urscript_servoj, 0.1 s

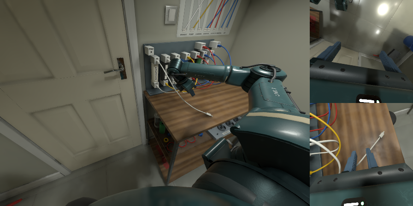R joints 97 72 -98 103 -118 114 127, 408 -506 136, -11 -61 -78, -98 20 -1, 27. L joints 152 89 -126 125 -73 110 -142, 301 378 210, 0 -1 -100, 1 100 -1, 110. Torso joints 317. Base. Head -34 38. Camera 101 -48 457, 65 -44 -61, -56 -83 0
servoj([1.7007, 1.2518, -1.7059, 1.8013, -2.0675, 1.9834, 2.2159]) # right
rq_move(193) # right
servoj([2.6512, 1.5500, -2.1917, 2.1778, -1.2769, 1.9278, -2.4729]) # left
rq_move(0) # left
set_torso([0.317])
set_base([0.000, 0.000, 0.0000])
set_head([-0.5915, 0.6621])

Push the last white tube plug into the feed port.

servoj([1.6554, 1.2749, -1.7030, 1.7739, -2.0202, 2.0050, 2.3477]) # right
set_base([0.000, 0.000, 0.0001])
